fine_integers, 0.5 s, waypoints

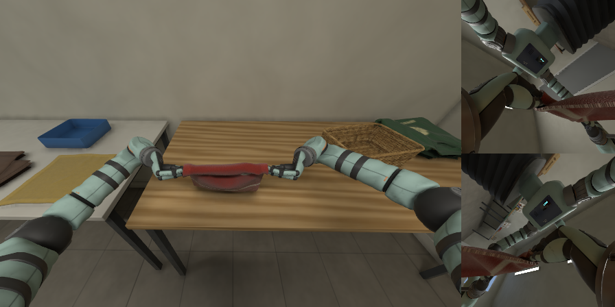R 481 -111 227, 0 100 0, -98 0 18, 0, tips 12 35 105, 18 40 105, 3 42 106. L 482 126 226, 0 -100 0, 98 0 -19, 0, tips 10 -41 104, 19 -40 105, 3 -39 104. Base. Head 0 30. Camera 173 0 543, 77 0 -64, 0 -100 0
48107,-11082,22743,-11202,13347,13431,0,1175,3539,10537,1831,3977,10472,300,4165,10593,48154,12570,22587,11177,13465,-13459,0,1009,-4070,10362,1862,-4031,10484,316,-3906,10416,0,0,0,-13,5227

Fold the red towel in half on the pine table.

48453,-11167,22899,-12893,10789,10764,9,1800,7384,8272,1412,1678,9129,460,2812,9803,48434,12658,22815,12917,10851,-10800,0,1822,-7252,8302,1394,-1662,9067,479,-2970,9817,67,1,1,-14,5248
